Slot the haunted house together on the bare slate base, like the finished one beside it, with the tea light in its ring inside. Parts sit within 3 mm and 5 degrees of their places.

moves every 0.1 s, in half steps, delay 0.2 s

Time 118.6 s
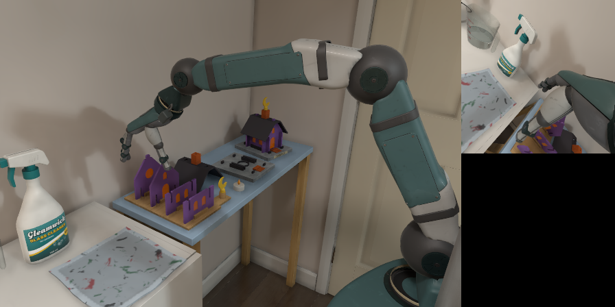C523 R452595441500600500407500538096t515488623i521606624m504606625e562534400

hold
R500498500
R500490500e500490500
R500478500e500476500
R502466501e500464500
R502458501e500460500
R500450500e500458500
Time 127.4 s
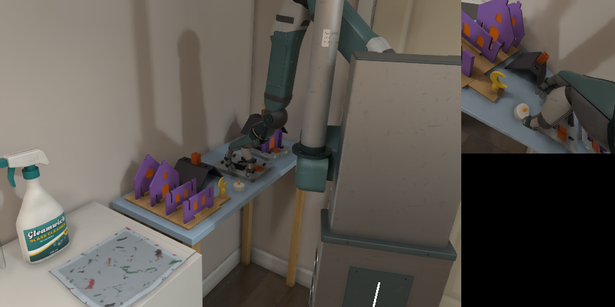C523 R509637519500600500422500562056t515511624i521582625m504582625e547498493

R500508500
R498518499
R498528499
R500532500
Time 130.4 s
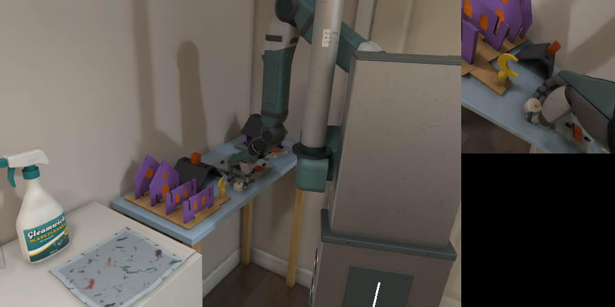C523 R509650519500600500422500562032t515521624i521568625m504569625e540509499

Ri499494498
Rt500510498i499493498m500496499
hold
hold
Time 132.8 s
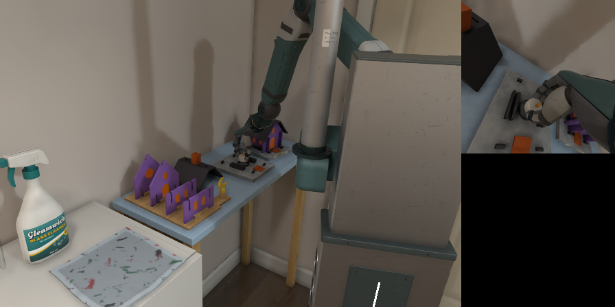C523 R513642560500600500440500580029t515524624i521567625m504569625e554509511

R500512500
R500510500
R500508500
R500506500
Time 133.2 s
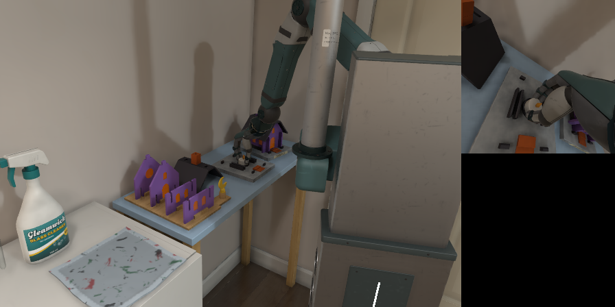C523 R513645560500600500440500580029t515524624i521567625m504569625e553510512

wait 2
Rt501509498i500494499
Rt500503500i500498500m500499500
Rt500499500i500501500m500501500
Rt500497500i500503500m500503500
Rt500495500i500505500m500505500
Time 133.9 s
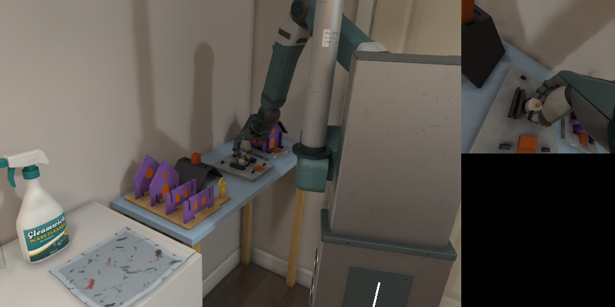C523 R513646560500600500440500580031t515523624i521567625m504570625e553511513

Rt500495500i500508500m500506500
Rt500497500i500506500m500504500
hold
hold
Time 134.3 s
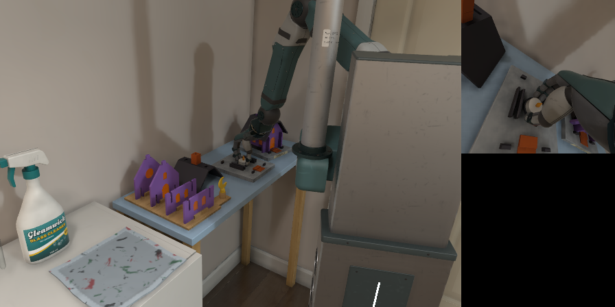C523 R513646560500600500440500580041t515518624i521574625m504575625e553511513

hold
R501476498
R499454497501498498500
R491440488502486492500
R480444474505472484500
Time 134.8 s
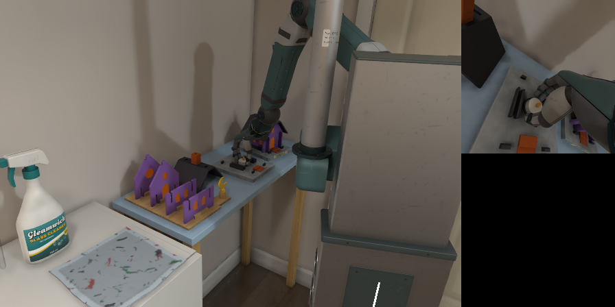C523 R513645560500600500440500580043t515518624i521576625m504576625e553510512

R469458463507456476500
R465472453508446472500
R461480449509440470500
R460486446510438471500
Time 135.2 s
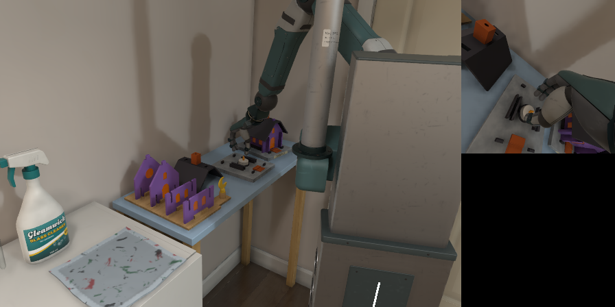C523 R510634555510599504427504568043t515518624i521576625m504576625e555501505

R460488446509438473500
R463488445509440473500
R465490449509442477500
R468492453508446479500
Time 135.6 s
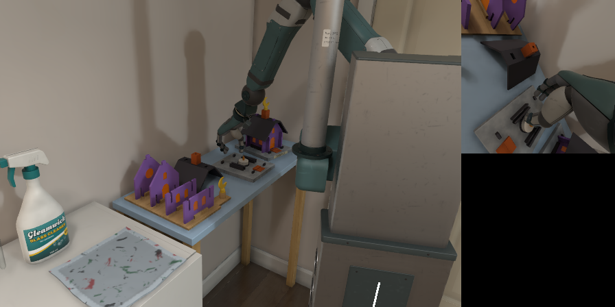C523 R502630544526594522406521526043t515518624i521576625m504576625e550498496

R474494458506454483500
R477494468506464487500
R488496481504480493500
hold
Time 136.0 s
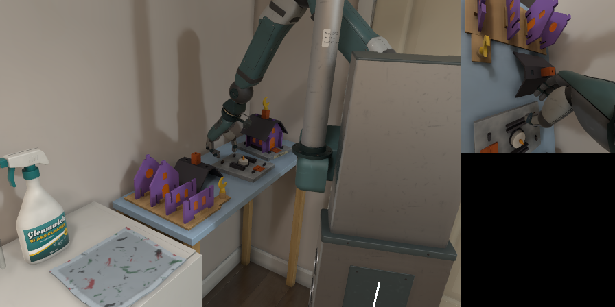C523 R497628536529589536406533496043t515518624i521576625m504576625e547498492

R499500497500500500500
hold
hold
hold
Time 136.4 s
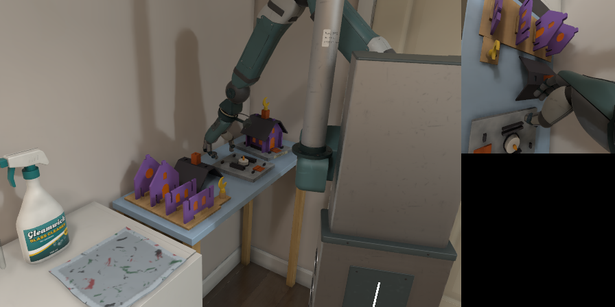C523 R495628534528587540407536487043t515518624i521576625m504576625e547497491

Rt505502501i500504500m500501501
Rt529516498i501519499m500511502
Rt549538486i503541492m500540501
Rt549558468i505559476m501562488
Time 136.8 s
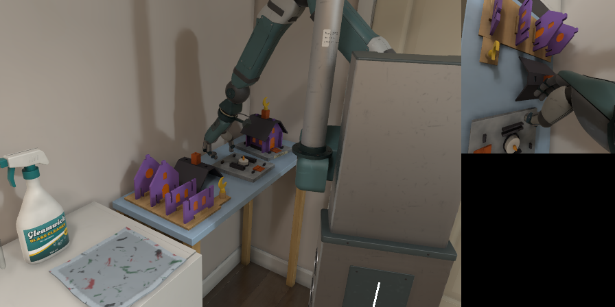C523 R495628534528587540407535488044t522521625i521581625m504578626e547497491

Rt522566456i505548474m501562477
Rt496554460i503524483m501540477
Ri501507493m500519484
Rt492512491i500498501m500505494
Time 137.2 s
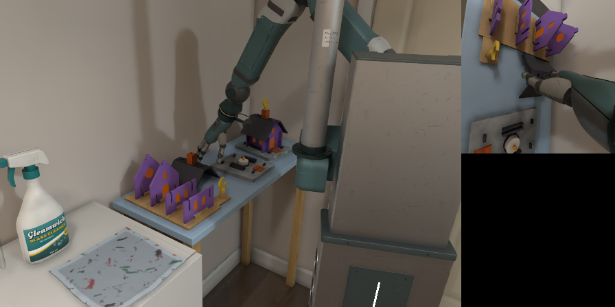C523 R495628534528587540407536488038t569589584i526639602m504646610e547497491

Rt497503499i499483510m500493504
Rt502498502i497460512m500468514
R500500500t501497504i497450504m500448510
Rt501497504i498459494m501449501
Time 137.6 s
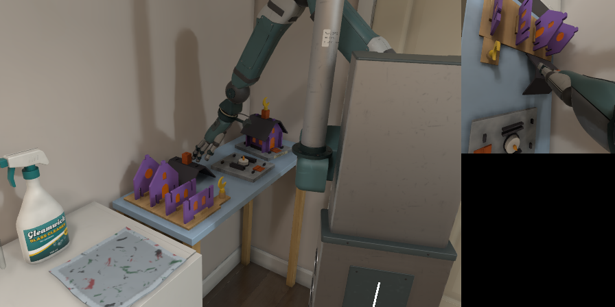C523 R495628534528587540407535488022t560601575i526630608m504645609e547497491

Rt501497503i499479493m501467495
Rt501498501i500493496m500486496
R500500500t502498500i500497498m500493496
Rt503498500m500496497
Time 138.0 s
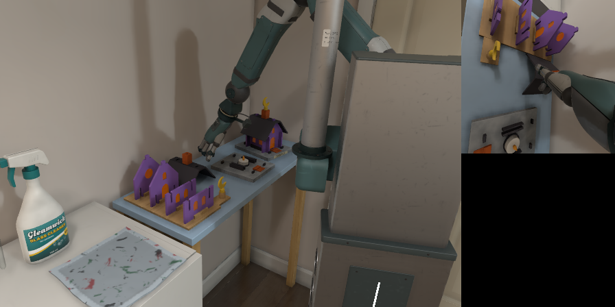C523 R495628534528587540407535488000t561598580i523582606m505589614e547497491

R497500493501492498500i499486492m500483490
R490498485502480492500
R483496474504466489500i500491495m500490494
R476494462507456485500i500497498m500497498
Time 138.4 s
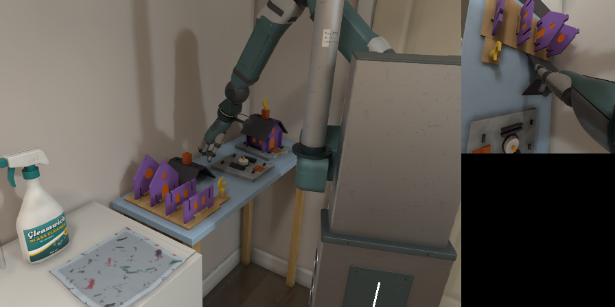C523 R495628533528587541408537484000t564596580i523574602m505577607e546497491

R474492454508446484500t498501500i500497498m500496497
R472492450509440482500t496502500i500496497
R470492449509438482500t500499500i500498499m500498499
R470494449509436482500t501499500
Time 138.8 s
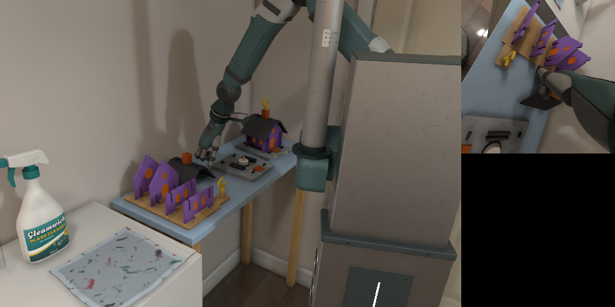C523 R490626526521582554423548457000t564596580i522567597m505569602e544497487

R472492450509434482500
R472492450508436484500
R472492450508436484500t501500500
R472492450506434483500
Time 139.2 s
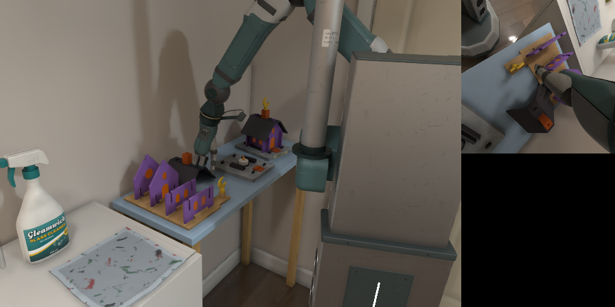C523 R483624516503576565457559432000t564596580i522565597m505568602e541497481

R471492452505434484500
R472490453507434485500
R473490456506434487500
R471490455504434486500
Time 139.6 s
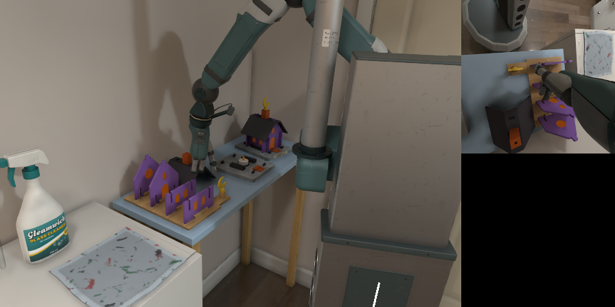C523 R475622505477574563505566425000t565596580i522565597m505568602e538498474

R471492455504434486500
R470490456503434488500
R473490460500436488500
R473492463500442488500
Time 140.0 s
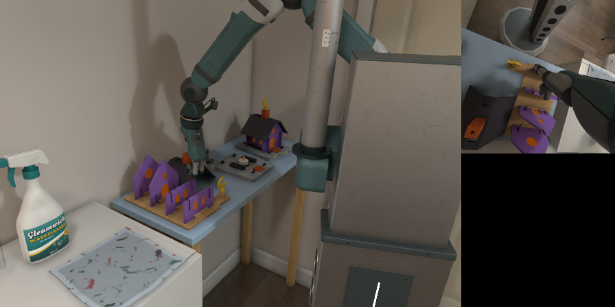C523 R469621496459576551540565436000t565596580i522565597m505568602e536498471

R477494468501450491500
R482494475500460493500
R489496484500474496500
R494498494499488497500
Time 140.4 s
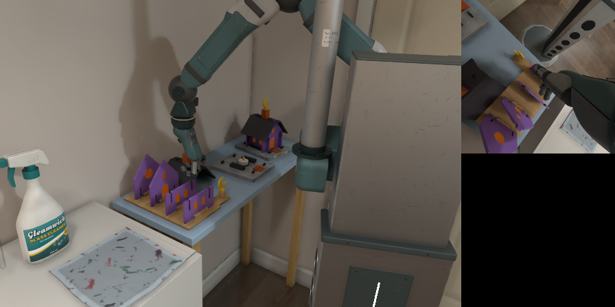C523 R463619488448579532567561457000t565596580i522565597m505568602e534500468

R498500499
hold
hold
Rt503492505
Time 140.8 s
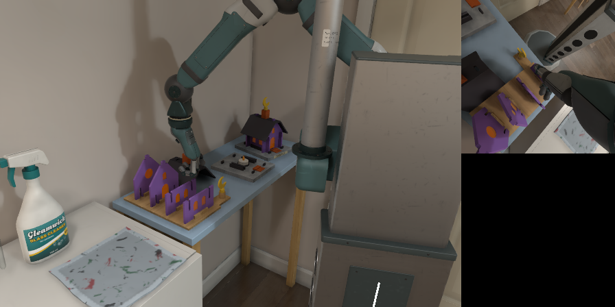C523 R462619486447580528571560463000t565596580i522565597m505568602e533501467

Rt501493504
Rt509488505
Rt524472506
Rt524473505
Rt522470504
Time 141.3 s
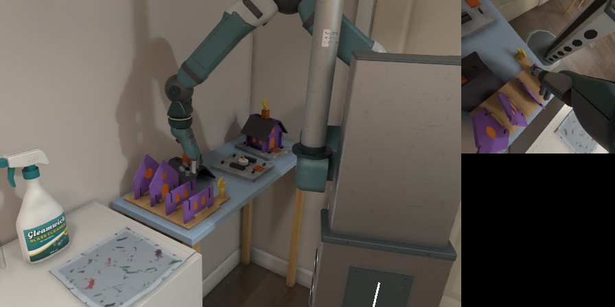C523 R462619487447580528571560463000t569587585i522565597m505568602e533501467

Rt515470501
Rt510471502
Rt505471504
Rt504471501
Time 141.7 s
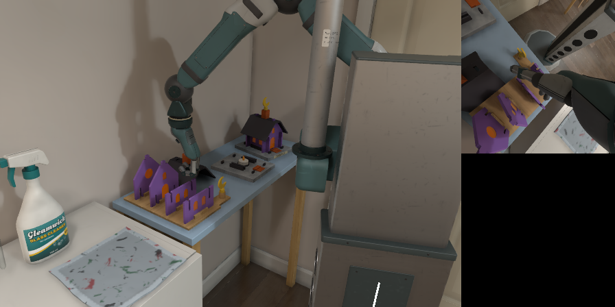C523 R462619487447580528571560463006t597546590i522565597m505568602e533501467

Rt501471501
Rt496473503
Rt498490501
Rt490493508
